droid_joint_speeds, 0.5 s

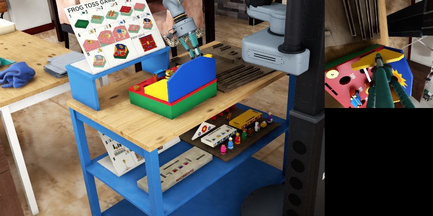R joints 12 -34 51 99 -9 68 51, 435 99 143, -48 -3 -87, -73 -55 42, 16. Torso joints 854. Base. Camera -753 1335 816, 68 -57 -46, -67 -74 -8

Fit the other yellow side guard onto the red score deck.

[0.09, -0.12, 0.09, -0.05, 0.04, -0.05, 0.03, 1.00, 0.000, 0.000, 0.000, 0.000]
